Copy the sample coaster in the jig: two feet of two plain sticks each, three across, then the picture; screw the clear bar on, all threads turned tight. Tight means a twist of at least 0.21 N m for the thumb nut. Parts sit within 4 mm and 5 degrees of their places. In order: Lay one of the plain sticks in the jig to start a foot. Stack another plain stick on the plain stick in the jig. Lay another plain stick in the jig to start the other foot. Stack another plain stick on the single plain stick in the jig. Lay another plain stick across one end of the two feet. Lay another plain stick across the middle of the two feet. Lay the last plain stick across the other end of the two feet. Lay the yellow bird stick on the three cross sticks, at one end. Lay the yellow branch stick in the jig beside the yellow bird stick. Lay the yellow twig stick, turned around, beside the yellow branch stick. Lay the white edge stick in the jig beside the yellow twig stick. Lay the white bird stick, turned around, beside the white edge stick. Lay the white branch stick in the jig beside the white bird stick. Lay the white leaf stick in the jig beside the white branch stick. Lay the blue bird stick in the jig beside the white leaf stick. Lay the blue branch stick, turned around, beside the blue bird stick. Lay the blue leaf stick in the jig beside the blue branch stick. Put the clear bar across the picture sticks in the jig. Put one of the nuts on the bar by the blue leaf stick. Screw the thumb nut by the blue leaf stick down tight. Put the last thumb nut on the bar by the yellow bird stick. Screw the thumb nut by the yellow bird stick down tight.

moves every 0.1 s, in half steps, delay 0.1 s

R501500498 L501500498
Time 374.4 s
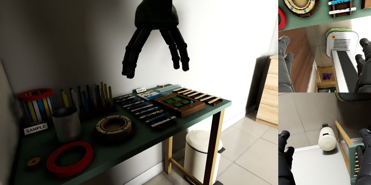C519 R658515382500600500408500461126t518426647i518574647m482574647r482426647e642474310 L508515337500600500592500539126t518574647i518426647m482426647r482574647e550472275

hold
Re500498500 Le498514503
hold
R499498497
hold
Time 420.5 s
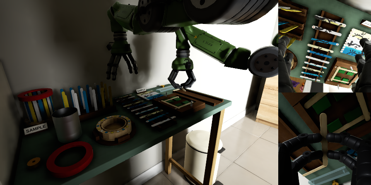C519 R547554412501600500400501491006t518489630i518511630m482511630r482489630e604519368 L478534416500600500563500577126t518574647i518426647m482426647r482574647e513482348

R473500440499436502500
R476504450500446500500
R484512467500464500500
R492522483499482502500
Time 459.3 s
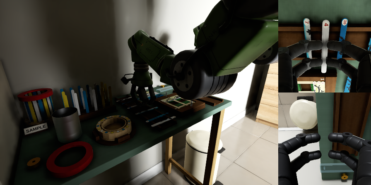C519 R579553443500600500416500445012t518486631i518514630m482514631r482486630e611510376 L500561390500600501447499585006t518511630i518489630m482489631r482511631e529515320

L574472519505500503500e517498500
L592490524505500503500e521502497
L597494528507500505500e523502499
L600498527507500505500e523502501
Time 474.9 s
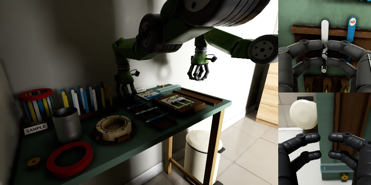C519 R580553443500600500416500445012t518486631i518514630m482514631r482486630e611510375 L479567419500600500559500419006t518510632i518489632m482489632r482511631e513495349

L499482497
L502460497i500505497m500505497
Re499498502 L513440495e508494491
L528434490502502501500
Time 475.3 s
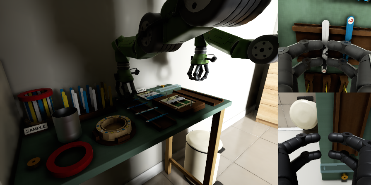C519 R579553443500600500416500445012t518486631i518514630m482514631r482486630e611510375 L479564418500600500559500419006t518511630i518489631m482489631r482511631e513494349

L554452481502502501500
L580476472503502502500
L597492464503502502500
L604496462503502502500
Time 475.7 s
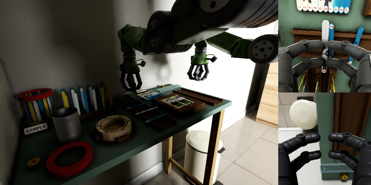C519 R579553443500600500416500445012t518486631i518514630m482514631r482486630e611509375 L489554415498600502558503419006t518511630i518489631m482489631r482511631e520496342

L605498463503502502500
L605500463503502502500
L604500464504504501500
L604500464504504501500
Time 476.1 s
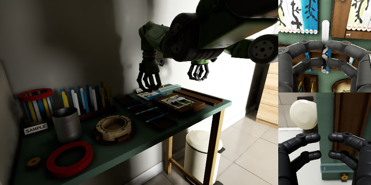C519 R580553443500600500416500445012t518486631i518514630m482514631r482486630e611509375 L510554408496600505557507418006t518511630i518489631m482489631r482511631e530499329

L605500463503502502500
L602500463503502502500
L592502468
L576508474503502499500
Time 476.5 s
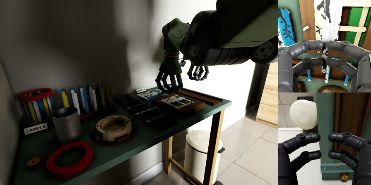C519 R580553443500600500416500445012t518486631i518514630m482514631r482486630e611509375 L531553401493599509555511417006t518511630i518489631m482489631r482511631e536500318

L548516482
L524522490
L508516496500500500500
hold
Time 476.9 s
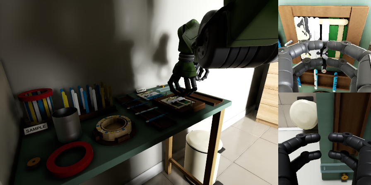C519 R580553443500600500416500445012t518486631i518514630m482514631r482486630e611509375 L542556397493599510554512417006t518511630i518489631m482489631r482511631e538501314

hold
hold
L496516502
L493530507500498500500
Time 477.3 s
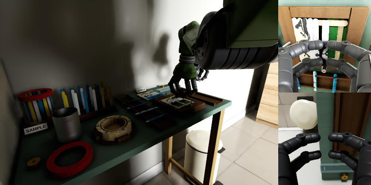C519 R580553443500600500416500445012t518486631i518514630m482514631r482486630e611509375 L543557397493599510554512417006t518511630i518489631m482489631r482511631e538501314

L493534507
L494524505
L496520502
L498516499t500499500i500504498m500504498r500496498
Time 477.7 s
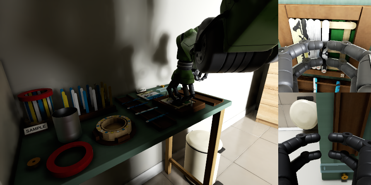C519 R579553443500600500416500445012t518486631i518514630m482514631r482486630e611509375 L541564399493599510555512417006t518511630i518489631m482489631r482511631e538503315

L501508498i500501499m500501499r500499499
Lt500501500i500499500m500499500r500501500
Lt500502500i500498500m500498500
Lt500503500i500497500m500497500r500503500
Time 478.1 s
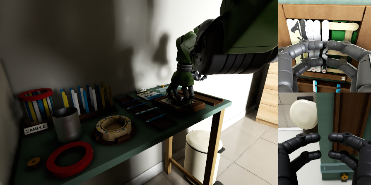C519 R580553443500600500416500445012t518486631i518514630m482514631r482486630e611509375 L541565399493599510554512417006t518511630i518489631m482489631r482511630e538504316

Lt500503500i500497500m500497500r500503500
Lt500503500r500503500
hold
hold
L498500499
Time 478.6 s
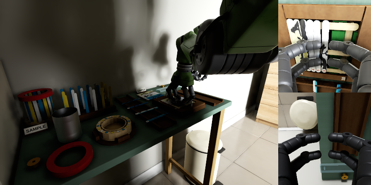C519 R580553443500600500416500445012t518486631i518514630m482514631r482486630e611509375 L541565399493599510554512417013t518514630i518486631m482486631r482514630e538504316

L496500502t500501501r500502501
L495500504
L498500503
L498500503
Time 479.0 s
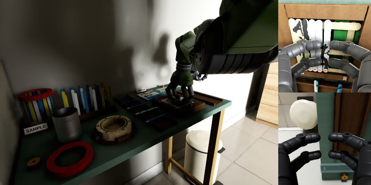C519 R580553443500600500416500445012t518486631i518514630m482514631r482486630e611509375 L540565399493599510554512417013t518515630i518486631m482486631r482515630e538504316

L498502503
hold
hold
L501498496r500500501
L502494494500498500500
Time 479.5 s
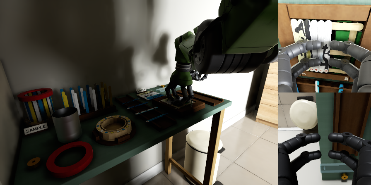C519 R580553443500600500416500445012t518486631i518514630m482514631r482486630e611509375 L540565400493599510555512417013t518515630i518486631m482486631r482515630e538504317

L502476497495500497500t500499500
L499456497493500493500i500499500m500499500r500499500
Re500498500 L491440496490500490500e495482525
L478442490485500490500r500499499
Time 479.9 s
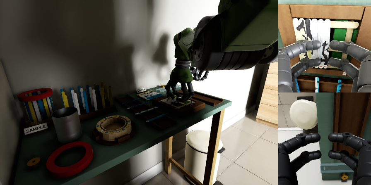C519 R579553443500600500416500445012t518486631i518514630m482514631r482486630e611509375 L540561400495600507555509417013t518515631i518486631m482486631r482515631e538502318

L453460480
L429486466494502498500
L411504454497504501500
L404506449
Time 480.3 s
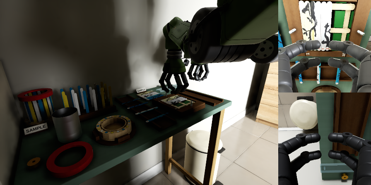C519 R580553443500600499416500445012t518486631i518514630m482514631r482486630e611509375 L531553396500600500555500416013t518514631i518485631m482485631r482514630e535499319

L402506448500502500500
L406510453500502500500
L425530464
L449548475501502503500
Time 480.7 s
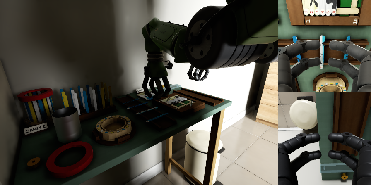C519 R579553443500600500416500445012t518486631i518514630m482514631r482486630e611509375 L511555386501600500553500415013t518514631i518485631m482485631r482514630e533500312

L474550485
L492538494
L501520498
hold
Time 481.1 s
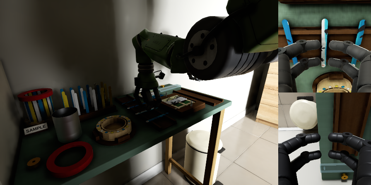C519 R579553443500600500416500445012t518486631i518514630m482514631r482486630e611509375 L504564382500600500552500415013t518514631i518485631m482485631r482514630e533504311

hold
hold
L500504500
L498512499
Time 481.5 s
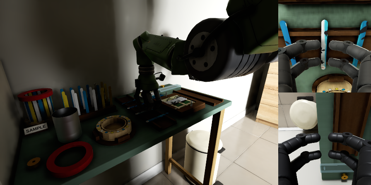C519 R579553443500600500416500445012t518486631i518514630m482514631r482486630e611509375 L505565382500600500552500415013t518514631i518485631m482485631r482514630e533505310

L499514497
L501512498
L500508500
hold
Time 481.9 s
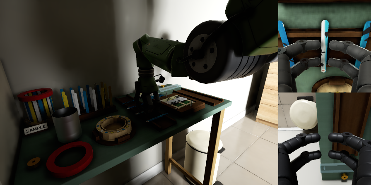C519 R579553443500600500416500445012t518486631i518514630m482514631r482486630e611509375 L504567383500600500552500415013t518514631i518485631m482485631r482514630e533505311

hold
L501498498t500497500i500503500m500503500r500497500
Lt500495500i500505500m500505500r500495500
Li500505500m500505500
Lt500496500i500505500m500505500r500495500
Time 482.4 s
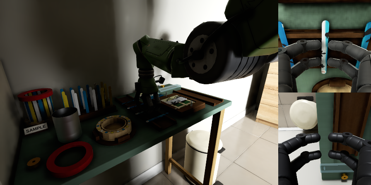C519 R579553443500600500416500445012t518486631i518514630m482514631r482486630e611509375 L504568383500600500552500415009t518512631i518487631m482487631r482512630e533506311

Lt500501500i500502499m500502499r500499500
Lt500499498i500505497m500504497r500496497
L501500498i500505496m500505496r500495496
L501484498t500498498r500495497
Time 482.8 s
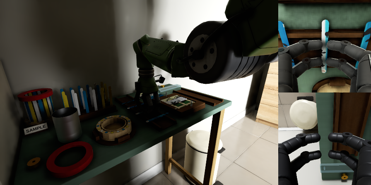C519 R579553443500600500416500445012t518486631i518514630m482514631r482486630e611509375 L504568383500600500552500415006t518511631i518489631m482489631r482511631e533506311

L501462498i500504498
Re500498500 L509442501e501488503
L522434503
L549448514503500502500
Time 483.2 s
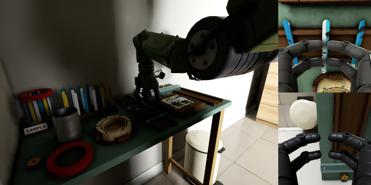C519 R579553443500600500416500445012t518486631i518514630m482514631r482486630e611509375 L504563383500600500552500415006t518511630i518490630m482489630r482511630e533504311

L573472521505500503500
L591490526507498505500
L597496528507498505500
L599496529508498503500
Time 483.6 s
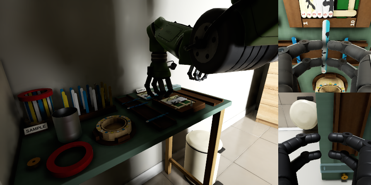C519 R579553443500600500416500445012t518486631i518514630m482514631r482486630e611509375 L518554387497600504553505415006t518511630i518490630m482489630r482511630e535501309

L597498528508498503500
L585502524508498503500
L569506520
L543514512503500499500
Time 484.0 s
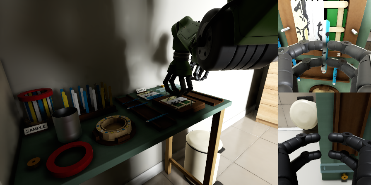C519 R579553443500600500416500445012t518486631i518514630m482514631r482486630e611509375 L538554393494599509554511416006t518511630i518490630m482489630r482511630e537501311

L521520505503500499500
L506514499
L501506498
hold
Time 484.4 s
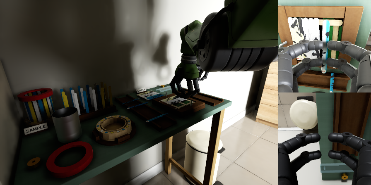C519 R580553443500600500416500445012t518486631i518514630m482514631r482486630e611509375 L544557395493599510554512417006t518511630i518490630m482489630r482511630e538502312

hold
L496514502500498500500
L494530505500496500500
L494532505
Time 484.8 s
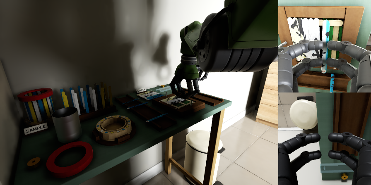C519 R580553443500600500416500445012t518486631i518514630m482514631r482486630e611509375 L544558395493599510554512417006t518511630i518490630m482489630r482511630e538502312

L497524505
L499518502500498500500
L500516500t500498499i500502499m500503499r500496498
L499510497t500499500i500501500m500501500r500498500
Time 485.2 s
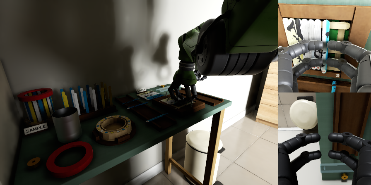C519 R579553443500600500416500445012t518486631i518514630m482514631r482486630e611509375 L543564396493599510555512418006t518511630i518490630m482489630r482511630e538504314

Lt500501500i500499500m500499500r500501500
Lt500502500i500499500r500502500
Lt500503500i500498500m500498500r500503500
Li500497500m500497500
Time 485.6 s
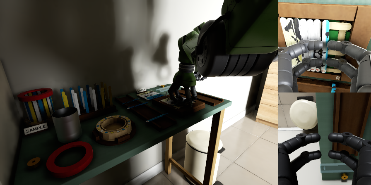C519 R580553443500600500416500445012t518486631i518514630m482514631r482486630e611509375 L543565396493599510556512418007t518512630i518489630m482489631r482511630e538504314

Lt500502500i500498500m500498500r500503500
hold
Lt500502500
L499500502
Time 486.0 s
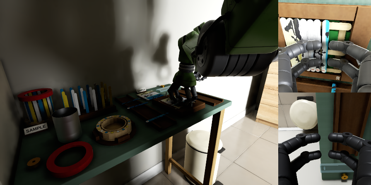C519 R580553443500600500416500445012t518486631i518514630m482514631r482486630e611509375 L543565396493599510556512418012t518514630i518487630m482487630r482514630e538504314

L497500505t500501501r500501501
L495500504r500501501
L495500504
L496500502
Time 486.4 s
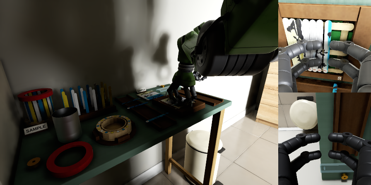C519 R580553443500600500416500445012t518486631i518514630m482514631r482486630e611509375 L542565397493599510556512418013t518515630i518487630m482487630r482515630e538504314

hold
L501498496
L503492495t500499500
Re500498500 L503474495498500496500r500499500e499498504
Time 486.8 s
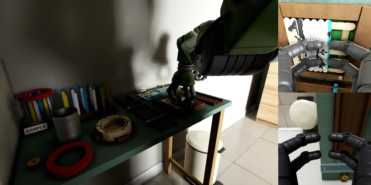C519 R580553443500600500416500445012t518486631i518514630m482514631r482486630e611509375 L542565397493599509556512418013t518515630i518487630m482487630r482515631e538504315

L499456497493500493500i500499500m500499500
L491442492487500491500
L481442482484500492500
L463462462490500493500
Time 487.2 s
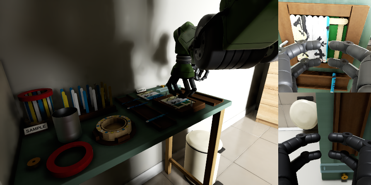C519 R580553443500600500416500445012t518486631i518514630m482514631r482486630e611509375 L541558396497600505556506418012t518514630i518486630m482486630r482514631e537502317

L446488441
L432504422
L425506415
L424508417
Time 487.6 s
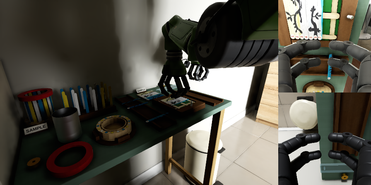C519 R579553443500600500416500445012t518486631i518514630m482514631r482486630e611509375 L529553384501600501556500417013t518514630i518486630m482486630r482514631e536500309

L428512422
L442530436
L458548455
L478552475
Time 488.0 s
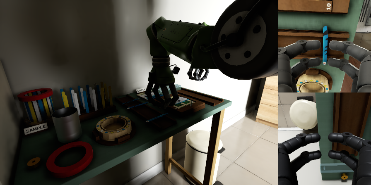C519 R579553443500600500416500445012t518486631i518514630m482514631r482486630e611509375 L516558369501600501556500417013t518514630i518486630m482486630r482514631e538501296

L494540491
L501520498
L501506498
hold
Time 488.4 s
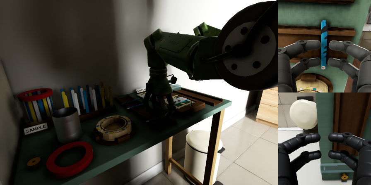C519 R579553443500600500416500445012t518486631i518514630m482514631r482486630e611509375 L514565368500600500556500417013t518514630i518486630m482486630r482514631e539504295

hold
L501506498
L498512499
L498516499
L498512499
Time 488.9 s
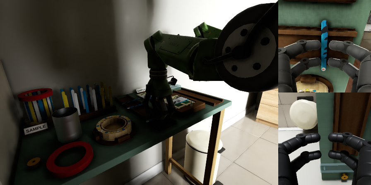C519 R579553443500600500416500445012t518486631i518514630m482514631r482486630e611509375 L514566368500600500556500417013t518514630i518486630m482486630r482514631e539504295

L500506500
L501502498
L501500498
Lt500497500i500502500m500503500r500497500
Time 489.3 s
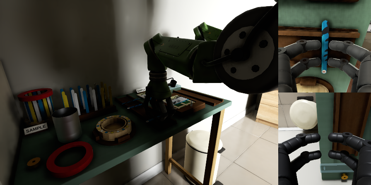C519 R579553443500600500416500445012t518486631i518514630m482514631r482486630e611509375 L513568368500600500556500417013t518514630i518486630m482486630r482514631e539505295

Lt500495500i500505500m500505500r500495500
hold
Lt500496500i500505500m500505500r500495500
Lt500501499i500501499m500501499r500498499
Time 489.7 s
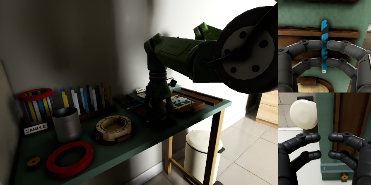C519 R579553443500600500416500445012t518486631i518514630m482514631r482486630e611509375 L513568368500600500556500417006t518511631i518489631m482489631r482511631e539505295

Lt500499498i500504497m500505497r500496497
L501500498t500498497i500505496r500495496
L501484498t500498499i500504497r500495497
L501464498i500504498
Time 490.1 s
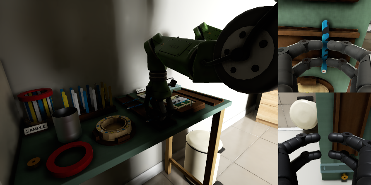C519 R579553443500600500416500445012t518486631i518514630m482514631r482486630e611509375 L513568368500600500556500417006t518511630i518489630m482489631r482511630e539505295

Re500498500 L508442503e498490503
L517434511502502501500
L538450526503502502500
L560472543505502503500
